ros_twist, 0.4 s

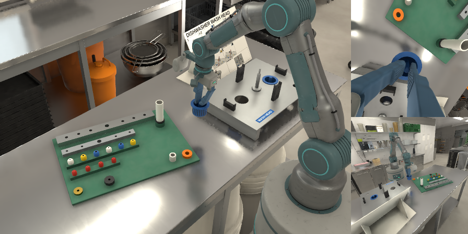R 557 133 167, 6 2 -100, 94 33 7, 12. Base. Camera -444 703 1041, 70 -32 -64, -42 -91 1

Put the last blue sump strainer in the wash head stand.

twist: {linear: {x: 0.051, y: -0.226, z: 0.035}, angular: {x: 0.02, y: 0.01, z: 0.00}}
gripper: {position: 0.000}
cmd_vel: {linear: {x: 0.000, y: 0.000}, angular: {z: 0.000}}
